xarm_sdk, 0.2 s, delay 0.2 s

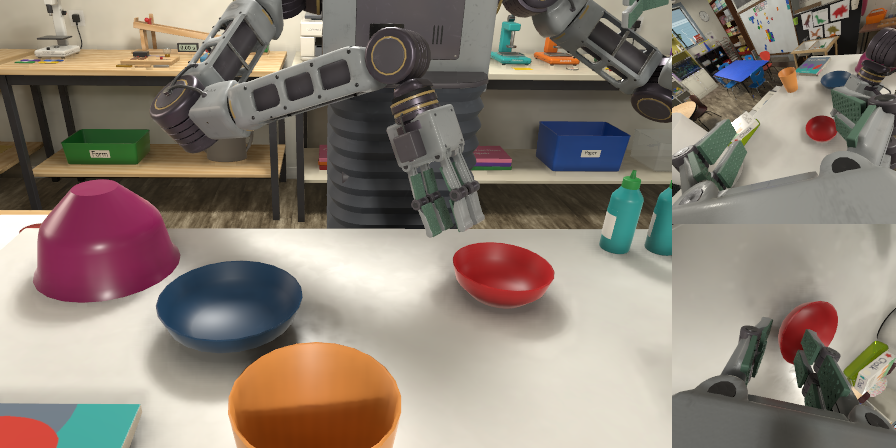R 554 12 83, 34 34 -88, 62 62 48, 41. L 536 267 352, 67 -65 -36, -71 -70 -5, 112. Camera 1226 -167 397, -90 2 -43, 2 100 1
right.set_servo_cartesian([554.4, 12.1, 83.2, 151.4, 0.1, 135.0])
right.set_gripper_position(311)
left.set_servo_cartesian([535.7, 266.8, 352.4, -171.7, -68.4, -53.2])
left.set_gripper_position(850)

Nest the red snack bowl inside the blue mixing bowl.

right.set_servo_cartesian([569.4, 22.5, 47.7, 151.2, -0.2, 135.0])
right.set_gripper_position(208)
left.set_servo_cartesian([536.0, 267.0, 352.3, -171.5, -68.4, -53.4])
